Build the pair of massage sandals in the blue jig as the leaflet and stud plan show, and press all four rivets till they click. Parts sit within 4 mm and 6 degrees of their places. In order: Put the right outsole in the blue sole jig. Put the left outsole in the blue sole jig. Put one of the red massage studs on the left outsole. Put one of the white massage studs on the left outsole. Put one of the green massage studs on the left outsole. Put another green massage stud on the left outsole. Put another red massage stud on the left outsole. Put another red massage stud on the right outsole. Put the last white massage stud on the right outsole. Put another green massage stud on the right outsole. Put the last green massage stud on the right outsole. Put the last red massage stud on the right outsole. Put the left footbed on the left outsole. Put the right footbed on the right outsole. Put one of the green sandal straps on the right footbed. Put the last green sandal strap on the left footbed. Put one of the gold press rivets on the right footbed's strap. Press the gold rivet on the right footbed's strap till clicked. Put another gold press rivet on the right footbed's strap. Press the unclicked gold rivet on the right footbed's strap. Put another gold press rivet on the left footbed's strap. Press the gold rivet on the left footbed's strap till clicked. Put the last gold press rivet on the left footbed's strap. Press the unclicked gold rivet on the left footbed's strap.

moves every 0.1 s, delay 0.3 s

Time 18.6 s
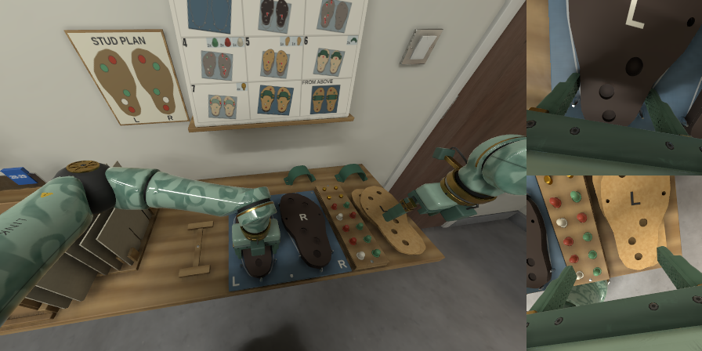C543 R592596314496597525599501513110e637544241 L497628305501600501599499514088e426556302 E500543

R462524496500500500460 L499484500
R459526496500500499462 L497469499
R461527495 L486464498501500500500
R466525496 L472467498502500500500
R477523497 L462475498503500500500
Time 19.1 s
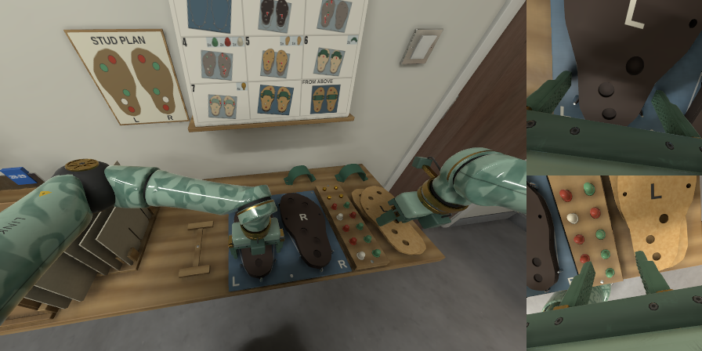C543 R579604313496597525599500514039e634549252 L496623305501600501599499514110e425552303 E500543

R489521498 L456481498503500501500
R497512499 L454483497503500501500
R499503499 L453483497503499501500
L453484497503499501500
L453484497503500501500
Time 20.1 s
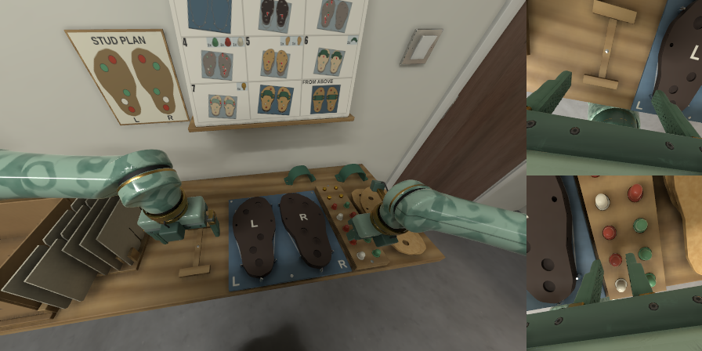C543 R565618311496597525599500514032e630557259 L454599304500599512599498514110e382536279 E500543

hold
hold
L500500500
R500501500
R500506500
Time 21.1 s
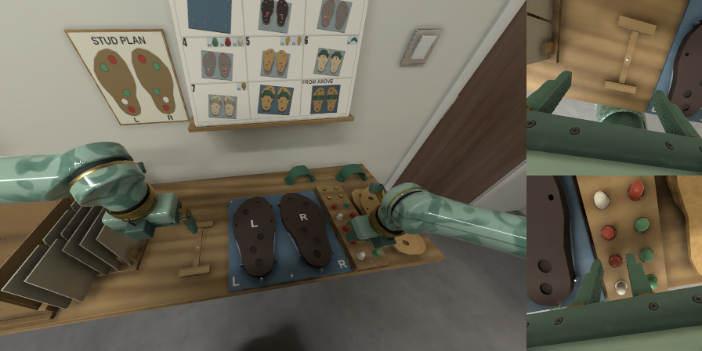C543 R565621311496597525599500514032e629559259 L445596303499599515599499514110e377535273 E500543

hold
R500499500499500501500
hold
R501499500500500500500
hold
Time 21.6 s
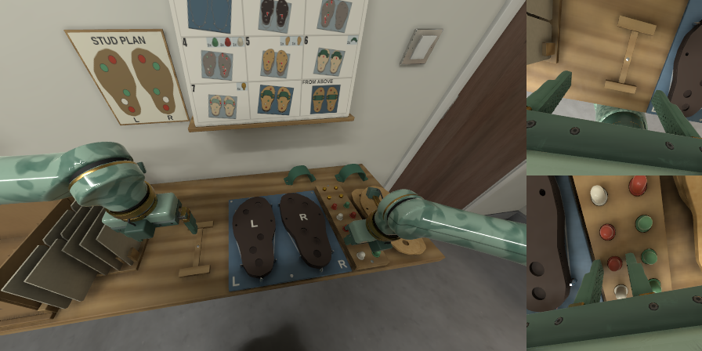C543 R565624311496597525599501514032e629559259 L445596303499599515599499514110e377535273 E500543

hold
R500500499500500500468
hold
hold
hold
R498490500
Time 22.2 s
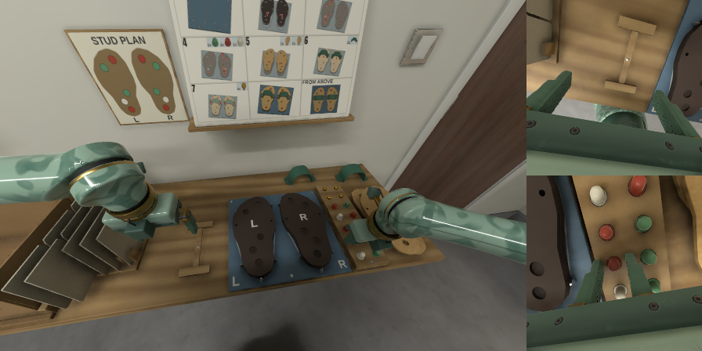C543 R566624311495597524599501514014e629559259 L445596303499599515599499514110e377535273 E500543

R496474499
R484470496
R466481492
R453492490e475505538
R449497489
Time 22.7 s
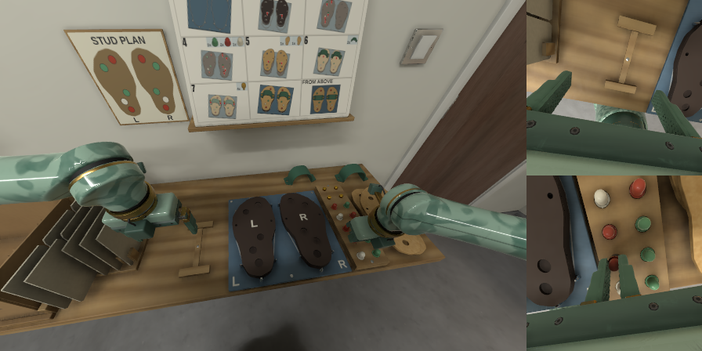C543 R564617311495597525599501514013e629557261 L445596303499599515599499514110e377535273 E500543

R449499489
R449499489
R448499489
R449499489
R449499488
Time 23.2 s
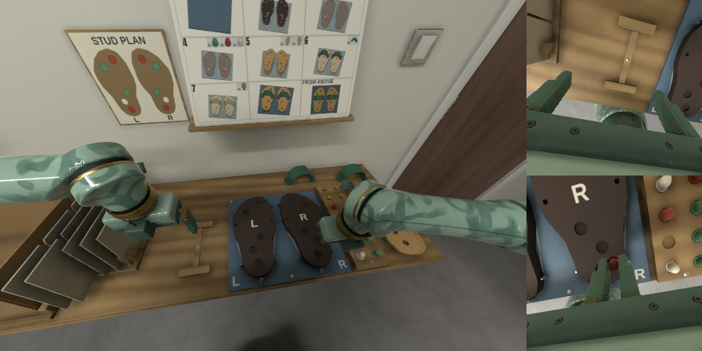C543 R538613305496597524599501514013e610560284 L445596303499599515599499514110e377535273 E500543

R449500488
R451501489
R455502490e450503512
R466507492e464510505
R482516495
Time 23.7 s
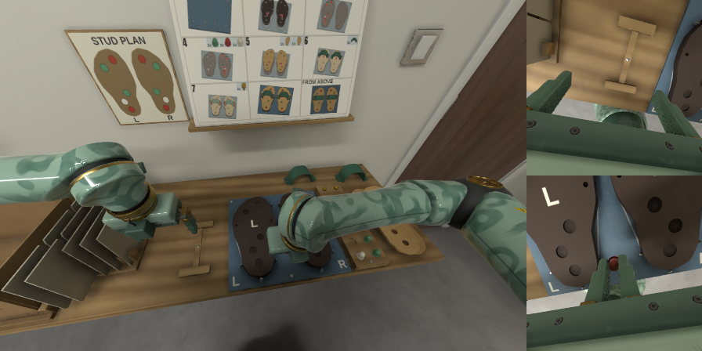C543 R509613299496597524599501514013e581560299 L445596303499599515599499514110e377535273 E500543

R494516498
R499508499
hold
hold
hold
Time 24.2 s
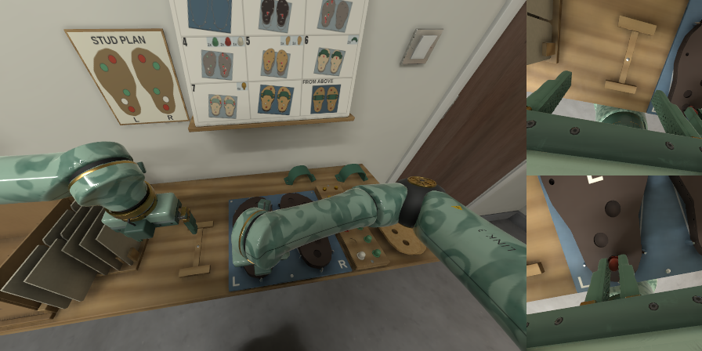C543 R497619296495597524599501514013e571565300 L445596303499599515599499514110e377535273 E500543

R500502499
R500505498
R500506498
R500506499
hold
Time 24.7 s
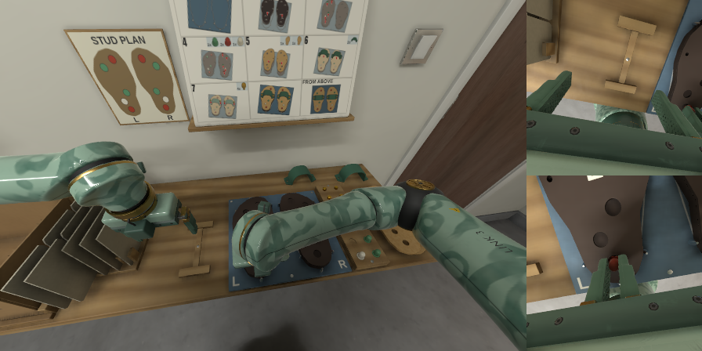C543 R497620295495597524599501514013e571566299 L445596303499599515599499514110e377535273 E500543

R500501500
hold
hold
R500499500501500499519
hold
R500499499500500500500
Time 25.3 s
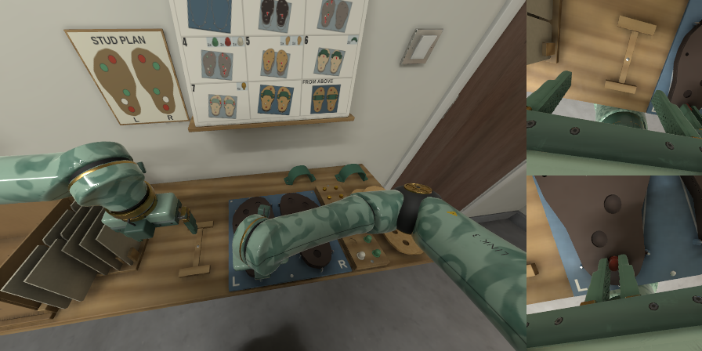C543 R497622295495597524599501514013e571567299 L445596303499599515599499514110e377535273 E500543

hold
R502498500
R506486500
R514476500
R529482502
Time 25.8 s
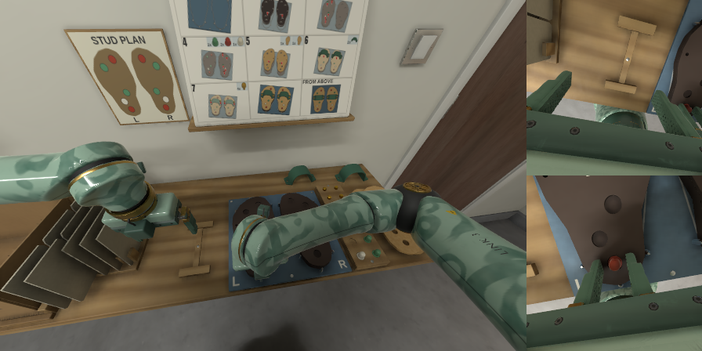C543 R497622295496597524599501514032e571567299 L445596303499599515599499514110e377535273 E500543

R542494503
R548500503e551503483
R550500503
R549500503
R549501502
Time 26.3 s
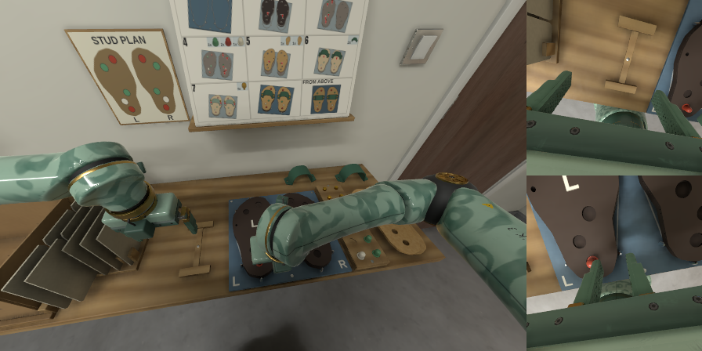C543 R511615297495597525599501515032e589562296 L445596303499599515599499514110e377535273 E500543

R549501503
R549501503
R548500503
R547500503
R544501502
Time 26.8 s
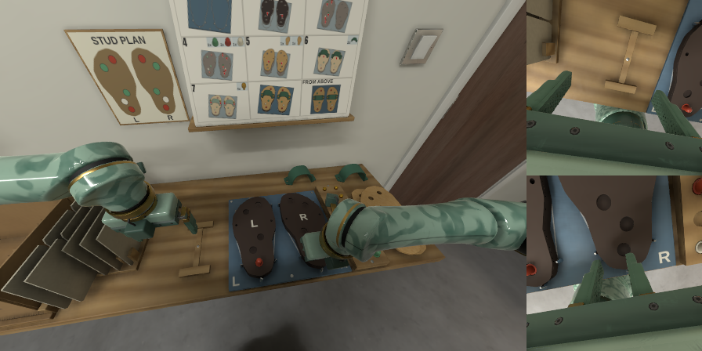C543 R539615299495597525599501515032e617560277 L445596303499599515599499514110e377535273 E500543

R540501502
R531503502
R521506502
R511504501
hold
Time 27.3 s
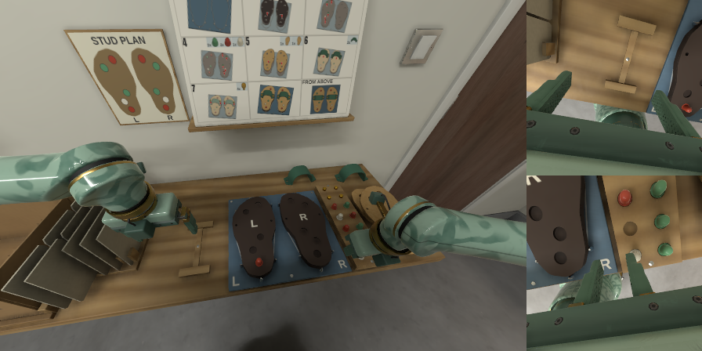C543 R563616300496597525599501515032e632554256 L445596303499599515599499514110e377535273 E500543

R500500499501500500500
hold
hold
R500505500
R499511500
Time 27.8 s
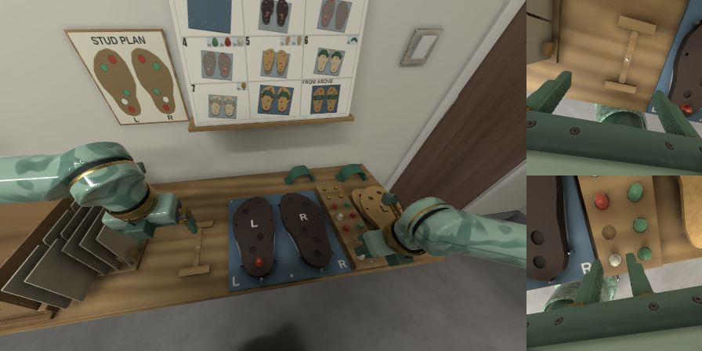C543 R567618301496597525599500515032e633554253 L445596303499599515599499514110e377535273 E500543

R499513500
R500512499499500500500
R500507499
hold
hold
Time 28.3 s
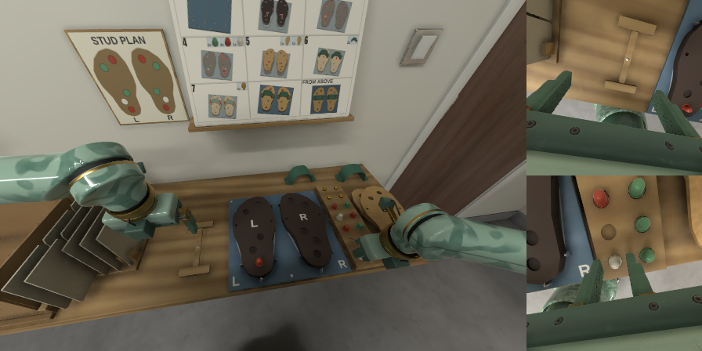C543 R567622301496597525599501515032e633556253 L445596303499599515599499514110e377535273 E500543

hold
R500499500500501500468
hold
hold
hold
R498490500
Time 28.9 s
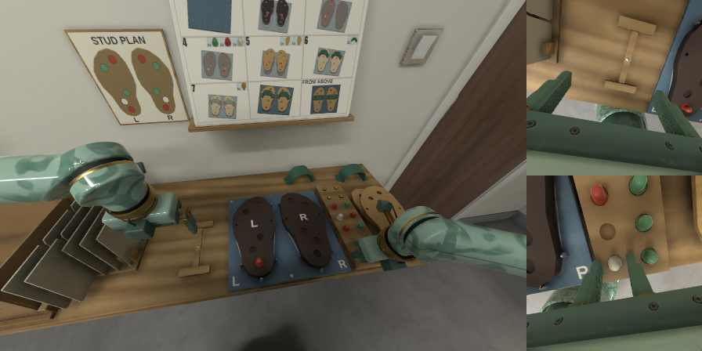C543 R567623301496597524599501514014e632556254 L445596303499599515599499514110e377535273 E500543

R495473500
R482470500
R462482501
R449492503
R446497503
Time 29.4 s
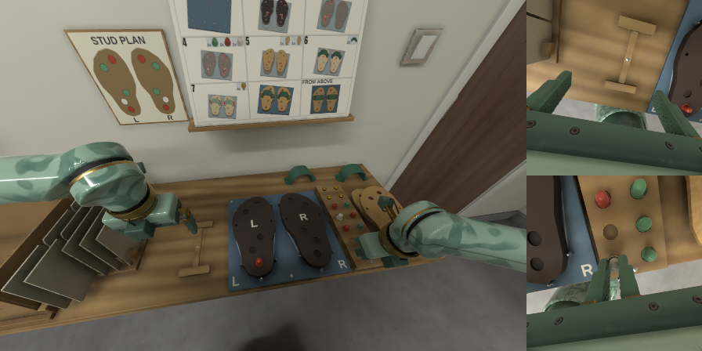C543 R565616301496597525599501514013e631554257 L445596303499599515599499514110e377535273 E500543

R445499502
R445499502
R445499502
R445500502
R445499502
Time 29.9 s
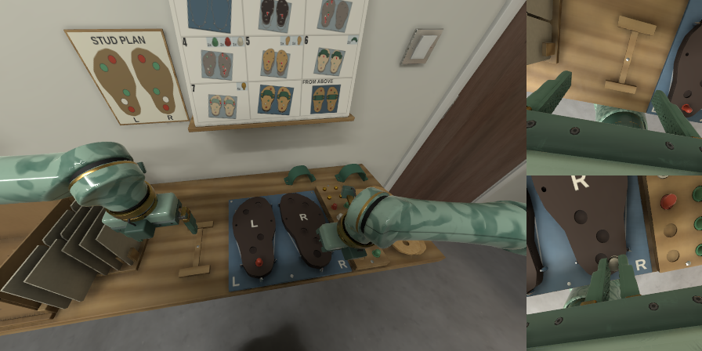C543 R537613302496597524599500514013e609560285 L445596303499599515599499514110e377535273 E500543

R445498502
R448500502
R451502502
R462508501
R479516501
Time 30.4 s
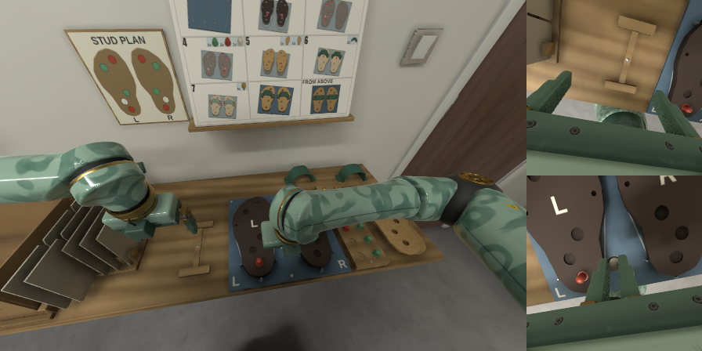C543 R506613303497597524599500514013e578559300 L445596303499599515599499514110e377535273 E500543

R492517500
hold
hold
hold
R501500500
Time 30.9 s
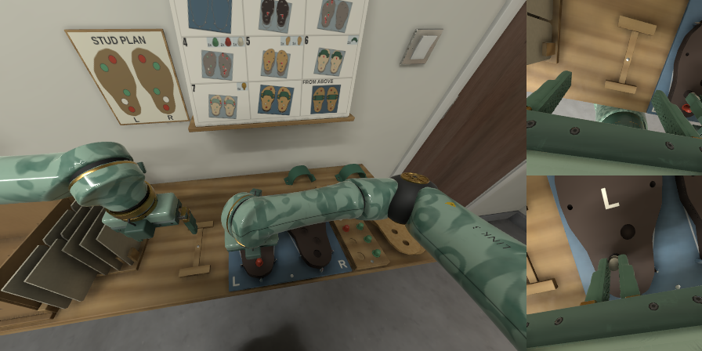C543 R492619304496597524599500514013e567564301 L445596303499599515599499514110e377535273 E500543

hold
hold
R501500500
hold
hold
hold
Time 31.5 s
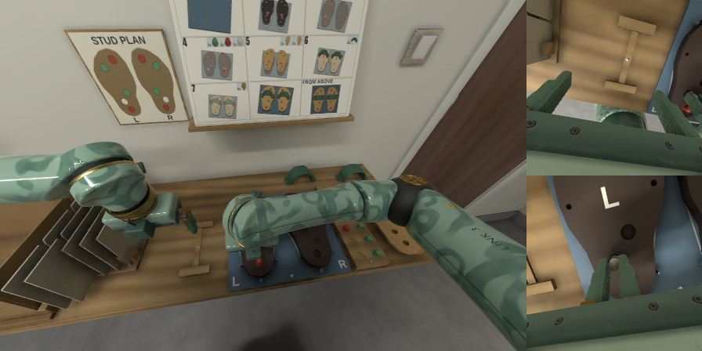C543 R492619304496597524599501514013e567564301 L445596303499599515599499514110e377535273 E500543

R500503500
R500506499e501509497
R500506499
R500505500
R500504499
hold
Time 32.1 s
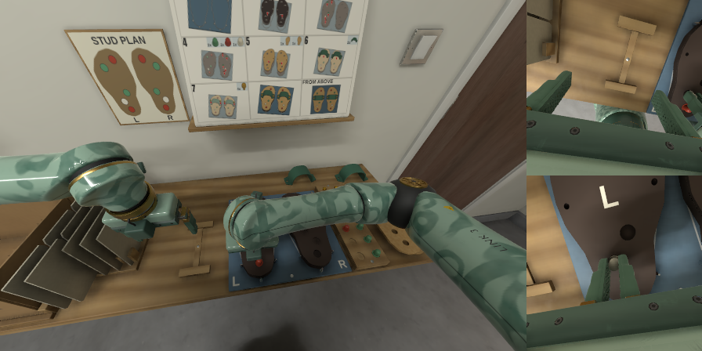C543 R492621304496597524599501514013e567566300 L445596303499599515599499514110e377535273 E500543

hold
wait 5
R500499499500500500519
hold
hold
hold
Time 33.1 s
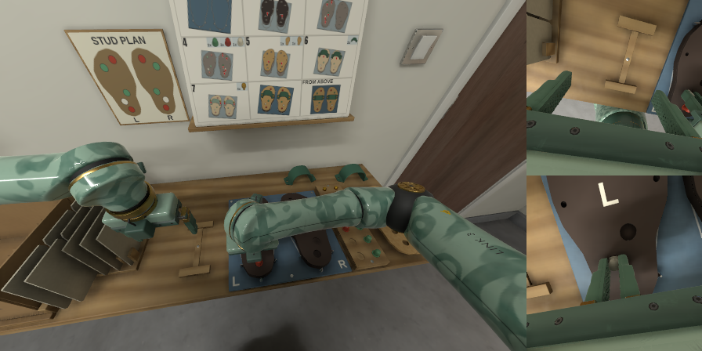C543 R492622304496597524599501514013e567567299 L445596303499599515599499514110e377535273 E500543

R503492501
R509479502
R522478504
R537489507
R547497510
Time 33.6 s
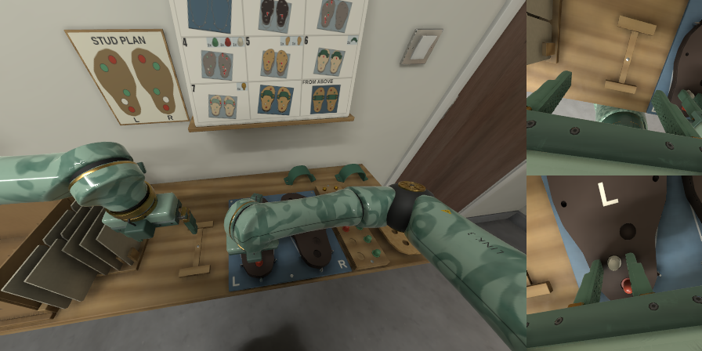C543 R493619304496597524599501514032e569564300 L445596303499599515599499514110e377535273 E500543

R550500511
R550501511e549504479
R549500511
R549501511
R550501511
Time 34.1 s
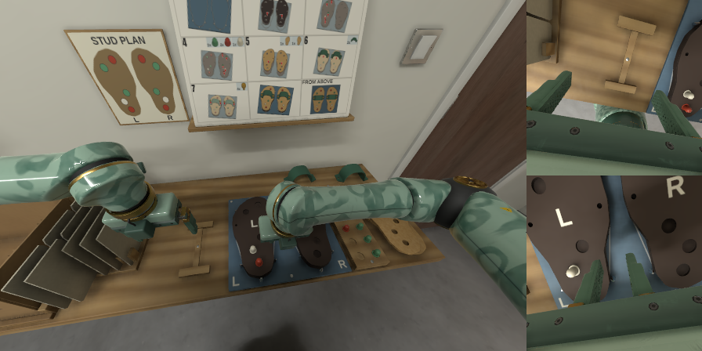C543 R516615309496597524599501514032e594562293 L445596303499599515599499514110e377535273 E500543

R550500511500499500500
R549500511
R549500511
R548500511
R547500510
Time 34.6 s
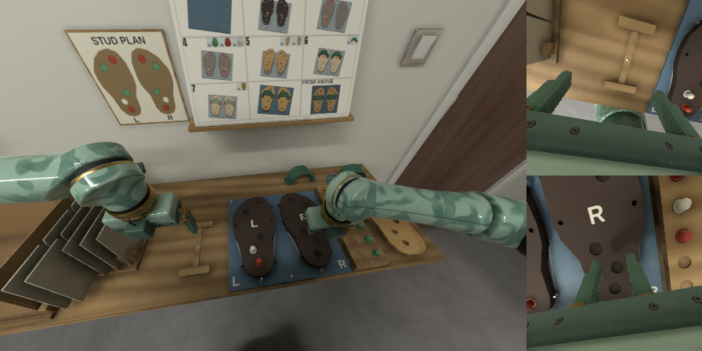C543 R543616316495597524599501515032e617560277 L445596303499599515599499514110e377535273 E500543

R544500509501500500500
R536502508
R526505506
R516505504
R507502501
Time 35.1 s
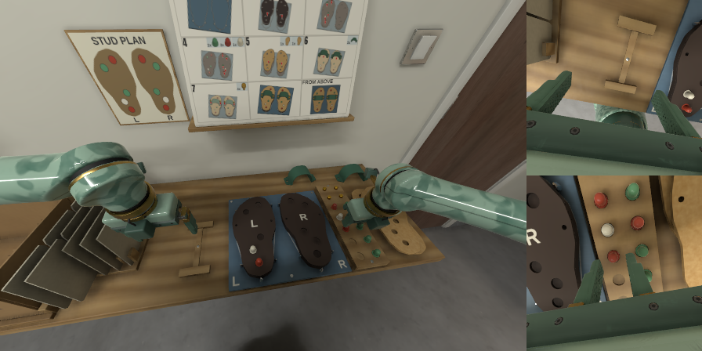C543 R569616322495597525599501515032e629556261 L445596303499599515599499514110e377535273 E500543

hold
hold
hold
R500506500500501500500
R500512500
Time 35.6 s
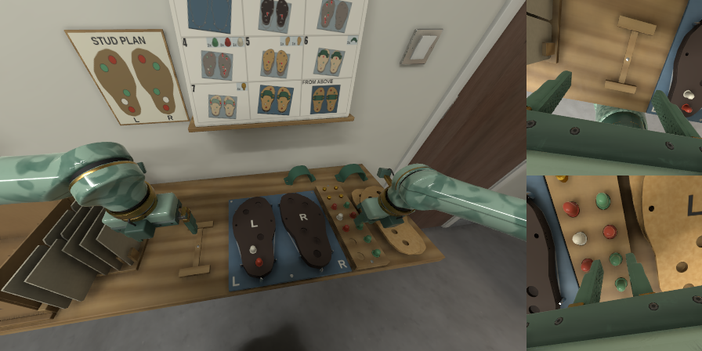C543 R575618323495597525599501515032e630556259 L445596303499599515599499514110e377535273 E500543

R500513500
R500512499
R500507499
hold
hold
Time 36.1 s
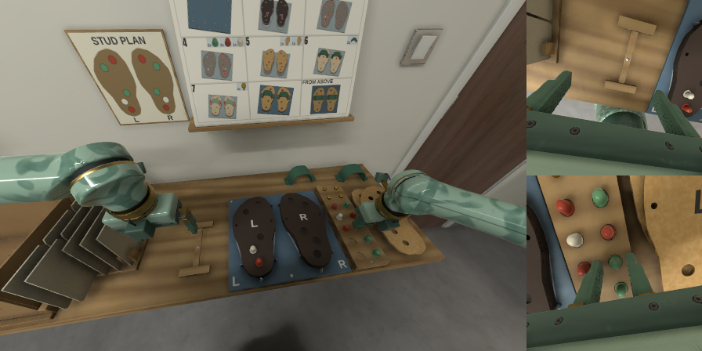C543 R575623323495597525599501514032e630558259 L445596303499599515599499514110e377535273 E500543

R500499500500500499468
hold
hold
hold
R500497499
R498483499
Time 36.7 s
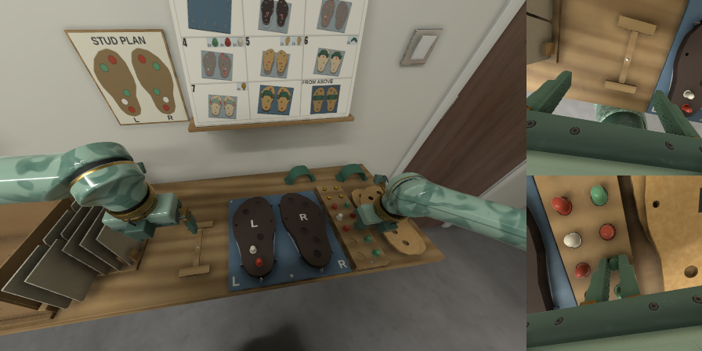C543 R575624323496597525599500514013e629558259 L445596303499599515599499514110e377535273 E500543

R493470499
R476475497
R459486495
R452495494
R450499494
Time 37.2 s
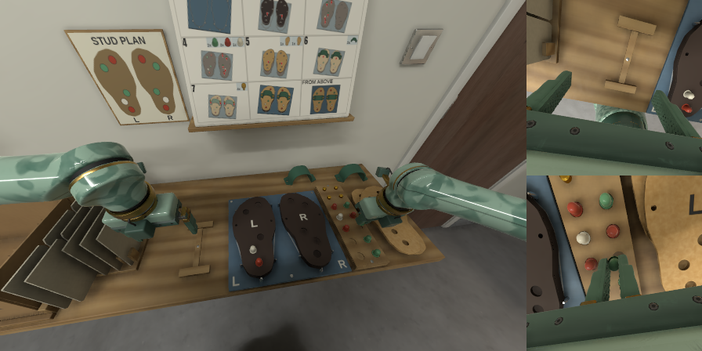C543 R570615323496597525599500514013e628556262 L445596303499599515599499514110e377535274 E500543

R450499494
R450499493500500501500
R450499494
R450499494
R450499494
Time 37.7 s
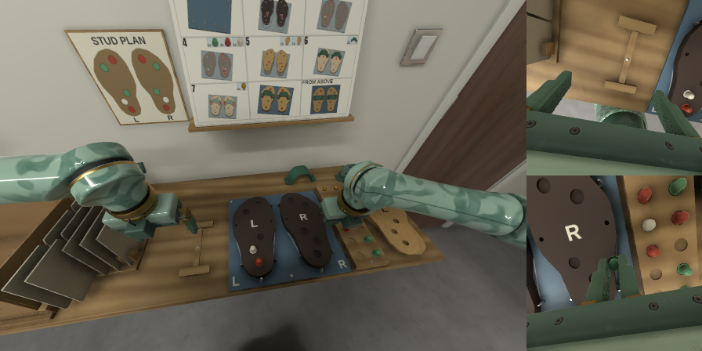C543 R543613319496597525599500514013e614560280 L445596303499599515599499514110e377535273 E500543

R450499493
R450499494
R451500494
R454502494
R461505495
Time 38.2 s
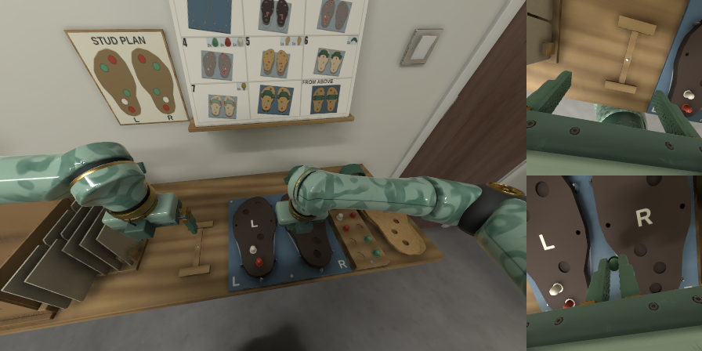C543 R515613316496597525599501514013e590561296 L445596303499599515599499514110e377535273 E500543

R475512496
R490517498
R498512499
hold
hold
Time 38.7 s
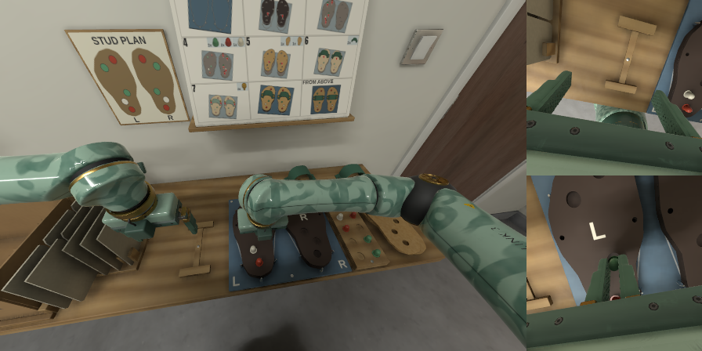C543 R497618314496597525599501514013e573564300 L445596303499599515599499514110e377535273 E500543

hold
R500502501
R501506501
R501507500
R500506499
hold
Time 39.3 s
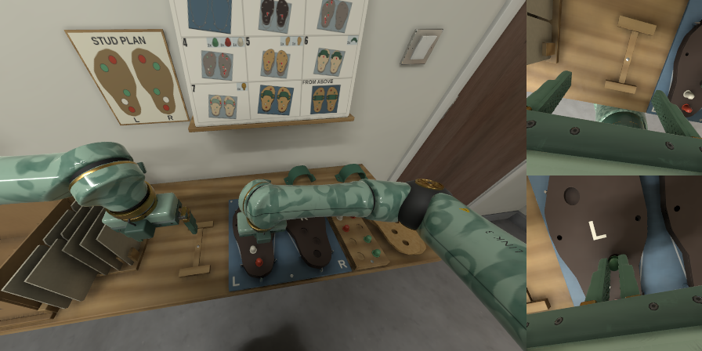C543 R497620314495597525599501514013e573566299 L445596303499599515599499514110e377535273 E500543

hold
hold
R500499500500500500519
hold
hold
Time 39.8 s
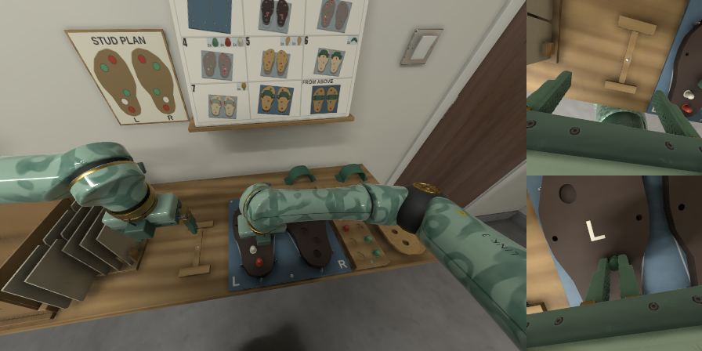C543 R497622314495597525599501514013e573567299 L445596303499599515599499514110e377535273 E500543

hold
R505492501
R512479504
R525478509
R539489515
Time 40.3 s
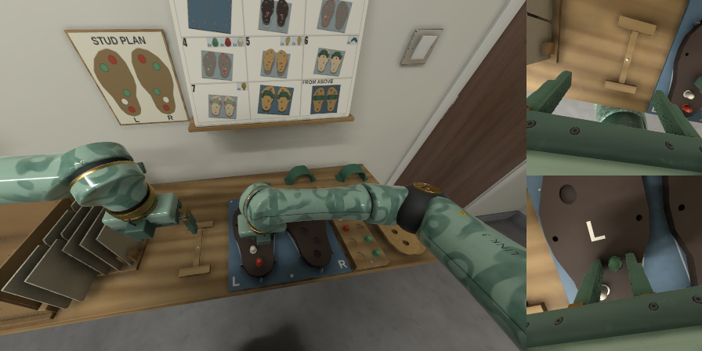C543 R498621314495597525599501514032e574566299 L445596303499599515599499514110e377535273 E500543

R548498519
R551500520
R551501519
R550500519
R550500520
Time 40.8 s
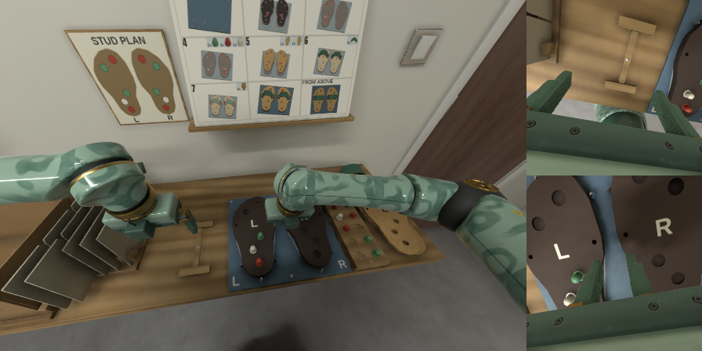C543 R520615323495597525599501514032e594562294 L445596303499599515599499514110e377535273 E500543

R551501520
R550500520
R550499519
R549500518
R546500518
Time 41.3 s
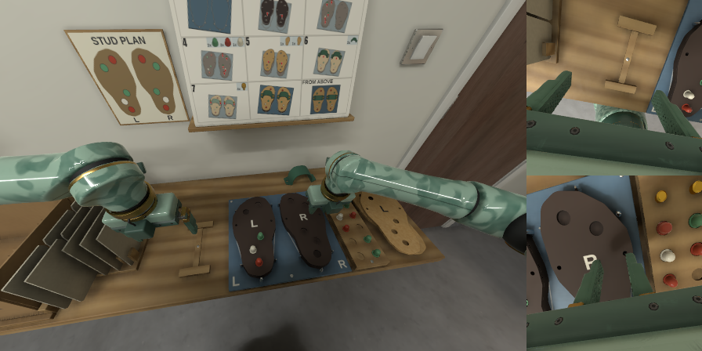C543 R548616334496597525599501514032e612561282 L445596303499599515599499514110e377535273 E500543

R539502516
R529505511
R517505507
R507502503
hold
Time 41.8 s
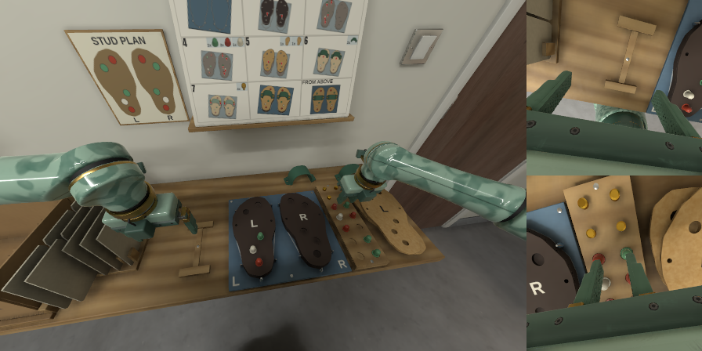C543 R571618343496597524599501514032e620559274 L445596303499599515599499514110e377535273 E500543

hold
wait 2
R499506499
R499512499
R500513498500499500500
R500511499
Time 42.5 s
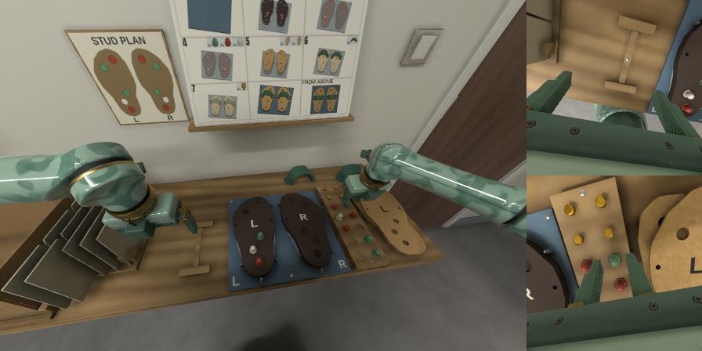C543 R572619344496597525599501514032e620560273 L445596303499599515599499514110e377535273 E500543

R500507499
hold
hold
hold
R500499500500500500468
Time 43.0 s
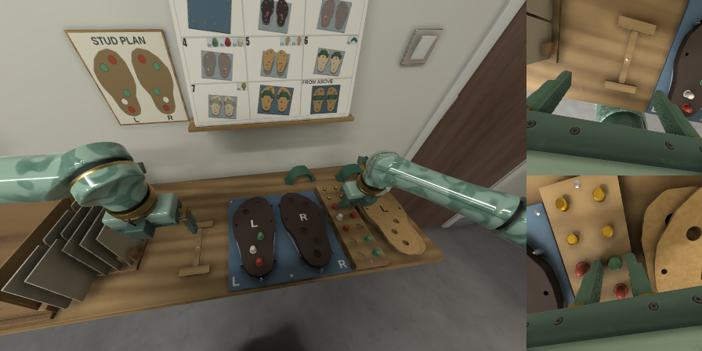C543 R572624344496597524599501515032e620562273 L445596303499599515599499514110e377535273 E500543

hold
hold
hold
R498490499
R495473499
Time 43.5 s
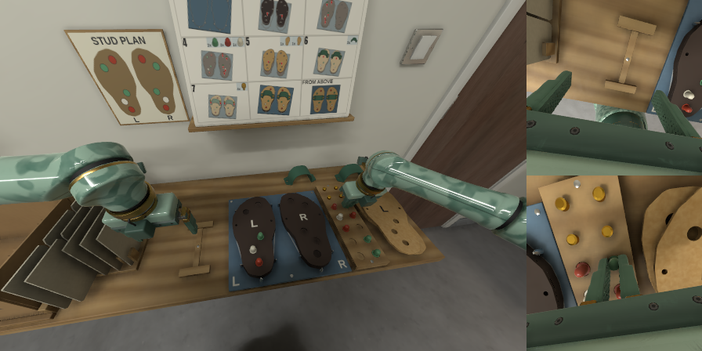C543 R572624344496597524599501515013e620562273 L445596303499599515599499514110e377535273 E500543

R482469498
R462481496
R449493495
R445498495
R445499495
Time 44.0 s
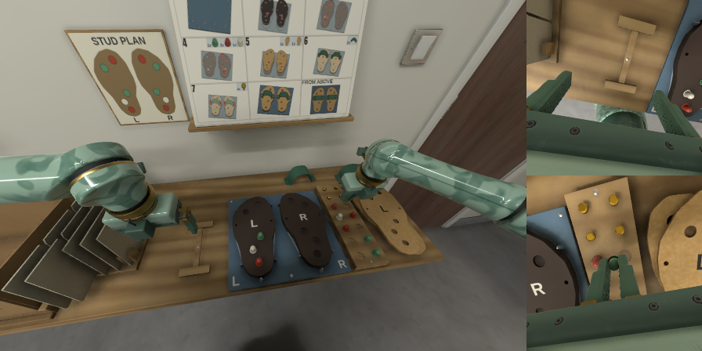C543 R563614343496597525599501515013e617559277 L445596303499599515599499514110e377535274 E500543

R445499495
R445499495
R445499495
R446499495
R446499495
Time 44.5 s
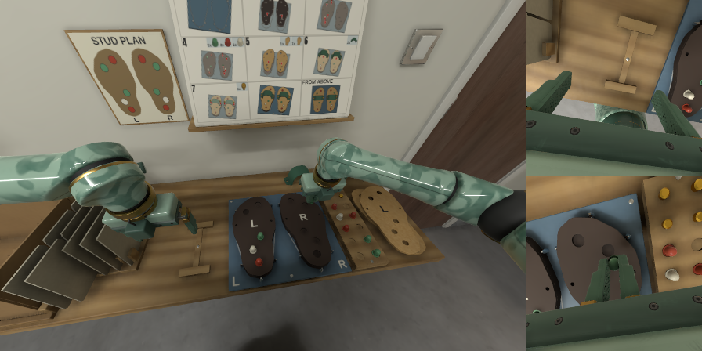C543 R532614340496597524599500515013e599561291 L445596303499599515599499514110e377535273 E500543

R445499495
R445498495
R447500495
R451502495
R462507496
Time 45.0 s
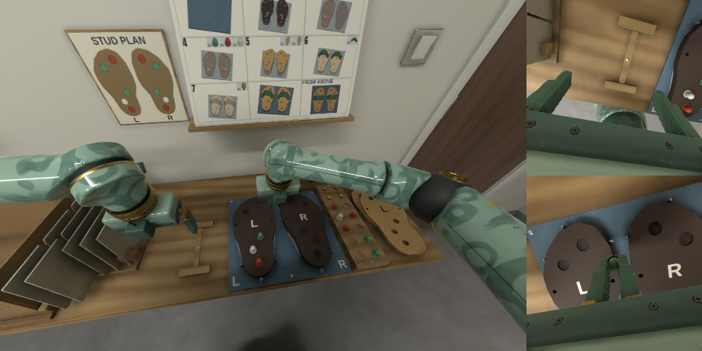C543 R502613338496597524599500515013e574560301 L445596303499599515599499514110e377535273 E500543

R479516498
R493517499
R499509500
hold
hold
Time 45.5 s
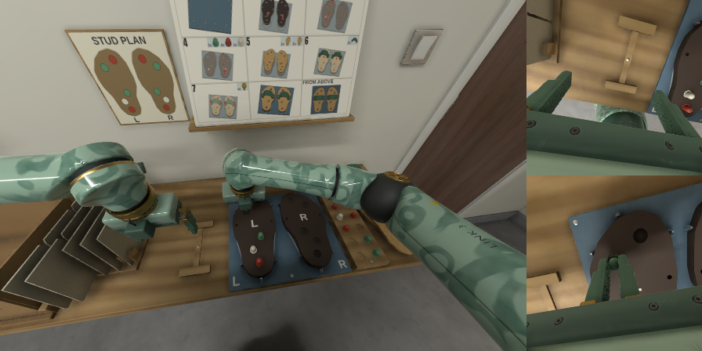C543 R485619336496597524599501515013e557563301 L445596303499599515599499514110e377535273 E500543

R501502500
R501506500
R501507499
R500505499
R500503500
hold
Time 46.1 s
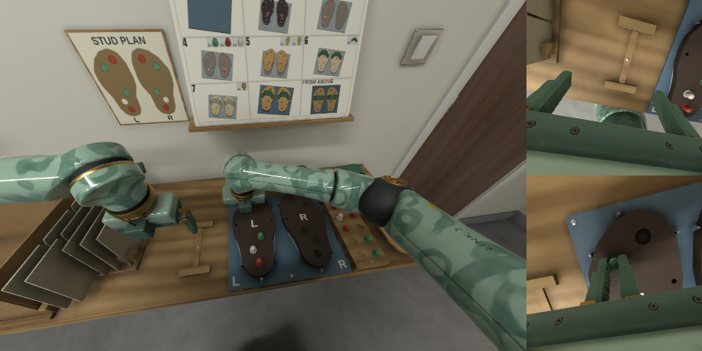C543 R485621336495597524599501515013e557565300 L445596303499599515599499514110e377535273 E500543

hold
hold
R501499499500500500519
hold
hold
hold
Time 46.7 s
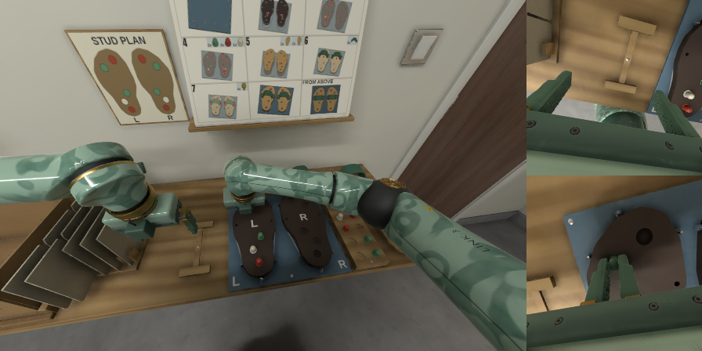C543 R485622336495597525599501515013e558565300 L445596303499599515599499514110e377535273 E500543

R504492500
R511479501
R524478502
R540489502
R550498503
